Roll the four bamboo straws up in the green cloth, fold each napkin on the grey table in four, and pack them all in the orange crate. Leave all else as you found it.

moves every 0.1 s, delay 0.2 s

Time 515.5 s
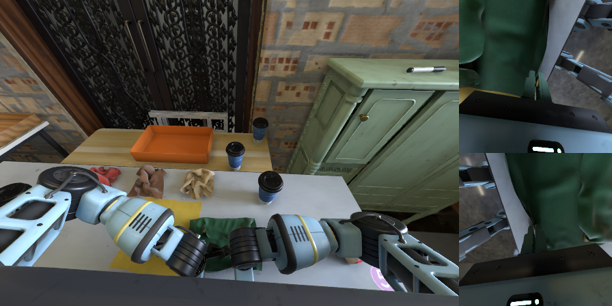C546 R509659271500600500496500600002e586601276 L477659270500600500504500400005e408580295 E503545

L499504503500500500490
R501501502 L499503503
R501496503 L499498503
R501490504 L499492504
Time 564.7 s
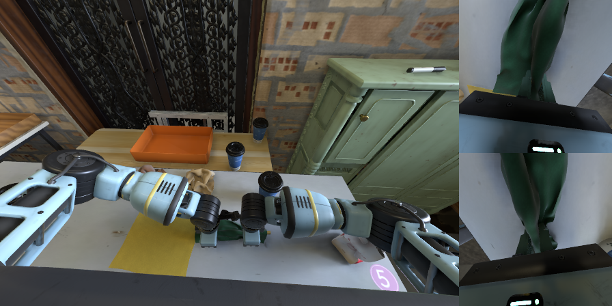C546 R517659293500600500500500600015e592592280 L485659295500600501500501400015e415572300 E503545

hold
hold
hold
hold
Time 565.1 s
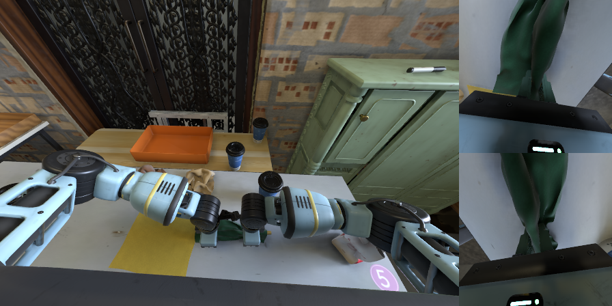C546 R517659293500600500500500600015e592592280 L485659295500600501500501400015e415572300 E503545

hold
hold
hold
hold
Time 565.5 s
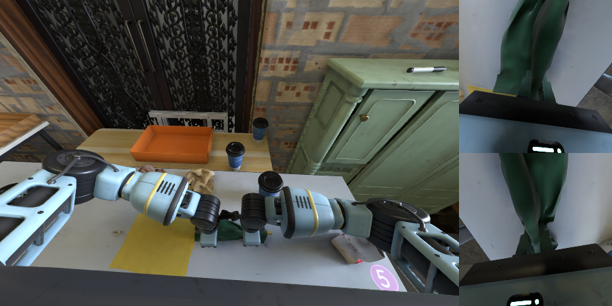C546 R517659293500600500500500600015e592592280 L485659295500600501500501400015e415572300 E503545

hold
hold
hold
hold
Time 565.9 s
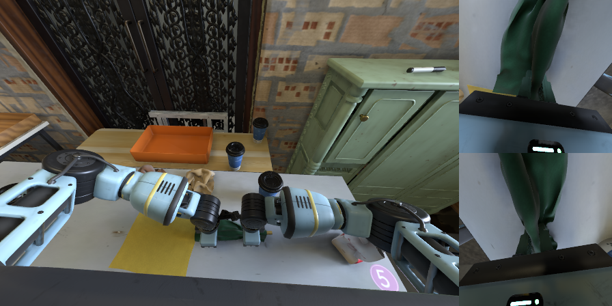C546 R517659293500600500501500600015e592592280 L485659295500600501500501400015e415572300 E503545

hold
hold
hold
hold
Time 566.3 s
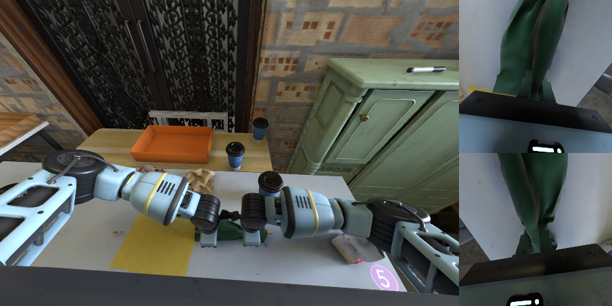C546 R517659293500600500500500600015e592592280 L485659295500600501500501400015e415572300 E503545

hold
hold
hold
hold
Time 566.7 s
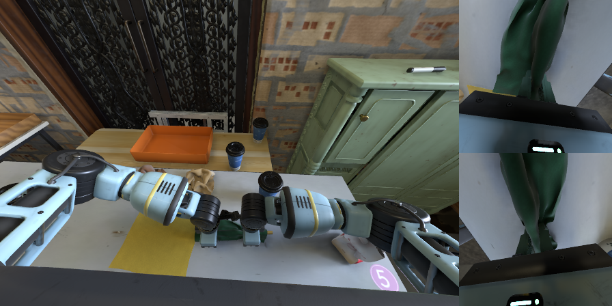C546 R517659293500600500500500600015e592592280 L485659295500600501500501400015e415572300 E503545

hold
hold
hold
hold
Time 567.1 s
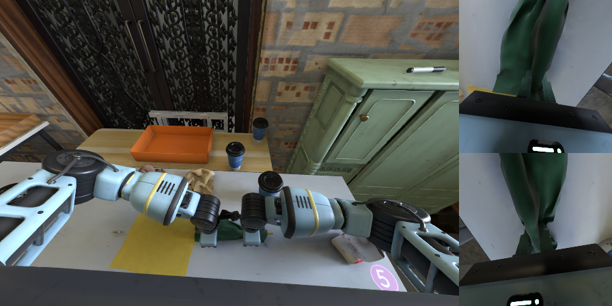C546 R517659293499600500500500600015e592592280 L485659295500600501500501400015e415572300 E503545

hold
hold
hold
hold
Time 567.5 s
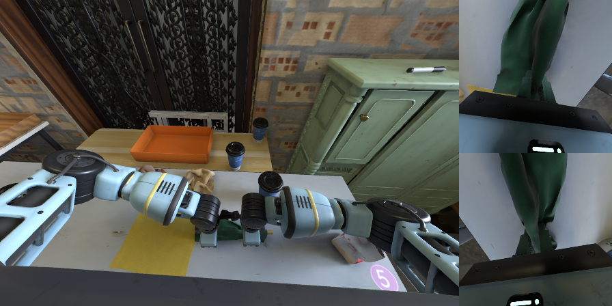C546 R517659293499600500500500600015e592592280 L485659295500600501500501400015e415572300 E503545

hold
hold
R500502501500501499514 L500502498499501500514
R500502501500501499512 L500502498499501500511
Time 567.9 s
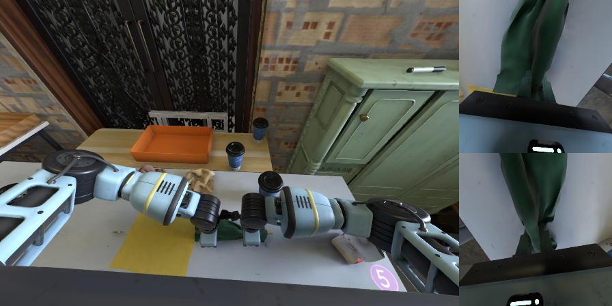C546 R517659293499600500500500600015e592592280 L485659295500600501500501400015e415572300 E503545

hold
hold
hold
hold
